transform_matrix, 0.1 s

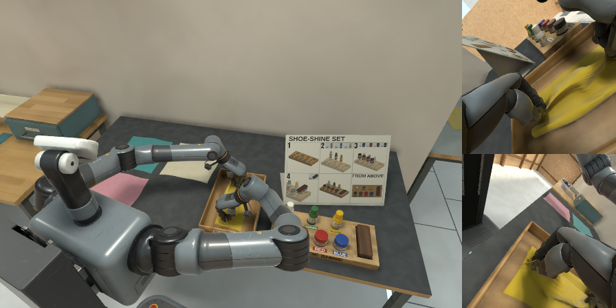R 427 -182 38, 0 3 -100, -20 98 3, 0, tips 17 37 124, 24 50 125, 6 47 123, -14 42 56. L 612 -145 36, 0 -2 -100, -19 98 -2, 0, tips 16 -37 123, 24 -47 124, 6 -43 123, -14 -43 56. Base. Camera -182 -542 994, 66 35 -66, 44 -90 -3
right matrix: -0.980 -0.197 0.001 0.427 -0.197 0.980 0.026 -0.182 -0.006 0.026 -1.000 0.038; gripper: 0.000; thumb: 0.017 0.037 0.124; index: 0.024 0.050 0.125; middle: 0.006 0.047 0.123; ring: -0.014 0.042 0.056
left matrix: -0.982 -0.188 -0.005 0.612 -0.188 0.982 -0.022 -0.145 0.009 -0.021 -1.000 0.036; gripper: 0.000; thumb: 0.016 -0.037 0.123; index: 0.024 -0.047 0.124; middle: 0.006 -0.043 0.123; ring: -0.014 -0.043 0.056
base: 0.000 0.000 0.000

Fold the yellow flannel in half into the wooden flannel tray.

right matrix: -0.981 -0.196 0.002 0.427 -0.196 0.980 0.027 -0.181 -0.007 0.026 -1.000 0.037; thumb: 0.021 0.070 0.108; index: 0.023 0.031 0.116; middle: 0.006 0.035 0.116; ring: -0.013 0.042 0.057
left matrix: -0.982 -0.188 -0.005 0.612 -0.188 0.982 -0.022 -0.144 0.009 -0.020 -1.000 0.035; thumb: 0.021 -0.068 0.108; index: 0.023 -0.031 0.116; middle: 0.006 -0.032 0.116; ring: -0.013 -0.043 0.057
